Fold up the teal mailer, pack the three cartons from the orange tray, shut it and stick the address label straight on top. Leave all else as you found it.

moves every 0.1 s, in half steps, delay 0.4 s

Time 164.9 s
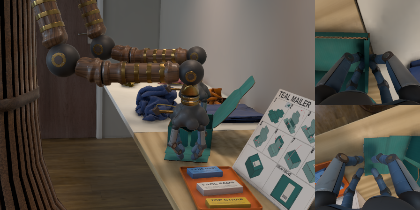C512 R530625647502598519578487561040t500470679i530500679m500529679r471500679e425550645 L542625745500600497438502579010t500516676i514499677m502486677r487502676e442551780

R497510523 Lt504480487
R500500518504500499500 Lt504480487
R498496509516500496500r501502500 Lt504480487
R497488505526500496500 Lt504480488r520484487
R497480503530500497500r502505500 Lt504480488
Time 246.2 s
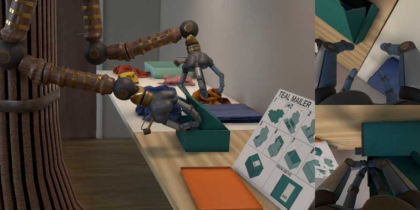C512 R538605678591540508523434572003t500489677i512500677m501512678r490500678e373550673 L554595759524592470404527509109t500564679i565500678m500435679r435500679e437557785

Rt502521485r528506480 L535506428476492520500
Rt502521485 L532508410478494520500
Rt502521485 L529510405480492519500
Rt502521485m488472479 L526510401481492517500
Rt502521485 L526512399481494517500
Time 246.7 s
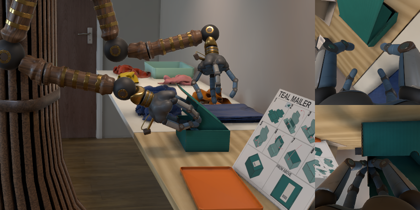C512 R538605678591540508523434572003t500489677i512500677m501512678r490500678e373550673 L566594751507585448400506496109t500564679i565500678m500435679r435500679e458553787

Rt502521485 L526512401481494517500
Rt502521485 L524512402481492517500
Rt502521486i475491483 L513512415484494512500
Rt502521485 L497514441
Rt502521485 L482516465497498497500
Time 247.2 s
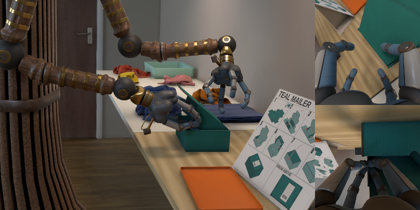C512 R538605678591540508523434572003t500489677i512500677m500512678r490500678e373550673 L574597724495574432402484490109t500564679i565500678m500435679r435500679e473548783

Rt502521485 L476516475498498492500
Rt502521485 L479512482
Rt502521485 L490506492501500496500
Rt502521485
Rt502521485 L500498500500500500500
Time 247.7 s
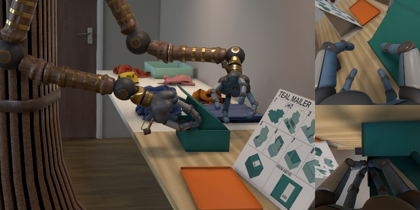C512 R538605678591540508523434572003t500489677i512500677m501512678r490500678e373550673 L576601704491565425404474489109t500564679i565500678m500435679r435500679e480544778

Rt502521485 L498498500
Rt501512492i486496491m495483489r516504490 L496498499500500498500
R496498499t500501499i499499499m499498499r502500499 L495498497501500496500
Rt500499500i501500500m500501500r499500500 L496498499501500494500
Rt500499500i501500500m499501500r499500500
